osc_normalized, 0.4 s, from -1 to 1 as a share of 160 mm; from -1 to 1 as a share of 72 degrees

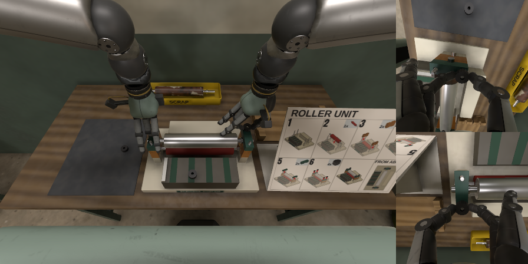R 445 -163 135, -1 0 -100, -7 100 0, 20, tips 0 -20 144, 23 86 142, 0 18 145, -23 86 142. L 445 147 134, 0 1 -100, 100 7 0, 22, tips 0 21 144, 23 -87 141, 0 -19 146, -23 -87 141. Base. Head 0 55. Camera 127 0 558, 57 0 -82, 0 -100 0

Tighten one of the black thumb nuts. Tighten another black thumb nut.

[0.001, -0.004, 0.000, -0.005, -0.003, -0.617, 0.91, 0.000, -0.034, 0.014, 0.000, -0.002, 0.006, 0.000, 0.038, 0.020, 0.000, -0.002, 0.006, 0.003, 0.004, 0.000, -0.001, 0.004, -0.619, 0.89, 0.000, 0.032, 0.013, 0.000, 0.023, 0.014, 0.000, -0.045, 0.020, 0.000, 0.022, 0.013, 0.000, 0.000, 0.000, 0.000, 0.000]
